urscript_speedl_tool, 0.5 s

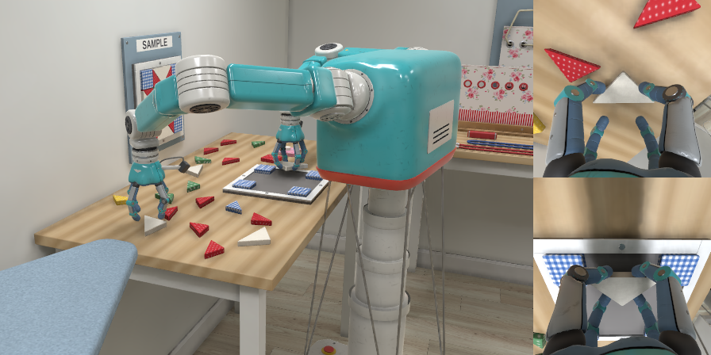R 76 491 1659, 1 100 0, 41 -1 -91, 44, tips 0 -26 122, 26 0 122, 0 31 122, -31 0 122. L -275 493 1256, 0 100 0, 83 0 -55, 62, tips 0 38 123, 38 0 123, 0 -38 123, -38 0 123. Base. Camera 535, 0 31 95, 100 -1 0

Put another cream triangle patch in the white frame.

speedl(in_tool([0.000, -0.002, 0.040, 0.00, 0.00, 0.00]), a=5) # right
rq_move(196) # right
set_thumb([0.000, 0.000, 0.000]) # right
set_index([0.002, 0.000, 0.000]) # right
set_middle([0.000, 0.002, 0.002]) # right
set_ring([0.000, 0.000, 0.000]) # right
speedl(in_tool([0.002, 0.004, 0.056, 0.01, -0.01, 0.00]), a=5) # left
rq_move(117) # left
set_thumb([0.000, 0.000, 0.000]) # left
set_index([0.000, 0.000, 0.000]) # left
set_middle([0.000, 0.000, 0.000]) # left
set_ring([0.000, 0.000, 0.000]) # left
set_base([0.000, 0.000, 0.000])
